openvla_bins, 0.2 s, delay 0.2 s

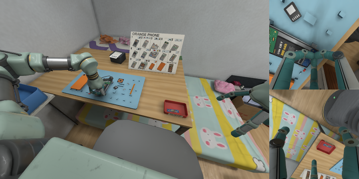R 377 95 320, 0 66 75, -97 -19 17, 142, tips 0 -82 147, 71 41 147, -71 41 147. L -226 30 605, 0 67 75, 72 52 -46, 0, tips 0 7 133, 7 -4 133, -7 -4 133. Base. Camera 501, 0 -66 -75

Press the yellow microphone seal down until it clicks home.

128 128 128 128 128 128 255 128 128 128 128 128 128 128 128 128 128 130 130 128 128 128 0 128 124 126 124 131 125 131 130 125 128 128 128
